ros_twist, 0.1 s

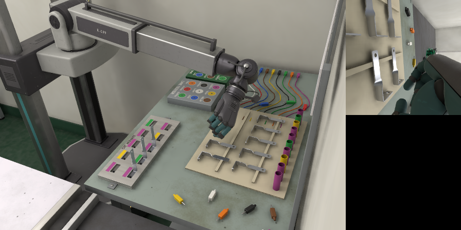R 750 -209 852, -59 -26 -76, 39 -92 1, 4, tips 17 32 104, 18 65 105, 6 36 87, -9 32 79, -18 32 71. Base. Camera 1053 -987 1517, -41 71 -57, 89 45 -7

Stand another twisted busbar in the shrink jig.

twist: {linear: {x: 0.001, y: -0.002, z: -0.118}, angular: {x: -0.06, y: 0.16, z: 0.00}}
gripper: {position: 0.003}
thumb: {thumb_x: 0.000, thumb_y: 0.000, thumb_z: 0.000}
index: {index_x: 0.000, index_y: 0.000, index_z: 0.000}
middle: {middle_x: 0.000, middle_y: 0.000, middle_z: 0.000}
ring: {ring_x: 0.000, ring_y: 0.000, ring_z: 0.000}
little: {little_x: 0.000, little_y: 0.000, little_z: 0.000}
cmd_vel: {linear: {x: 0.000, y: 0.000}, angular: {z: 0.00}}
